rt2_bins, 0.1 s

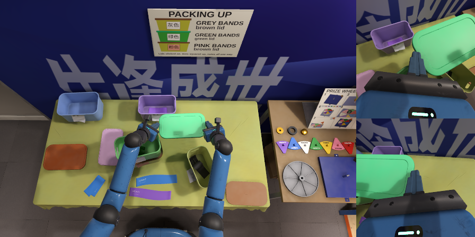R 773 -272 1095, 73 22 -65, 29 -96 1, 0. L 761 -9 1092, 59 -36 -72, -52 -85 0, 0. Base. Camera 332 -127 2247, 38 1 -93, 2 -100 0

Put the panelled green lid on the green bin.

0 128 128 128 128 128 128 254 128 128 128 128 128 128 255 128 128 128
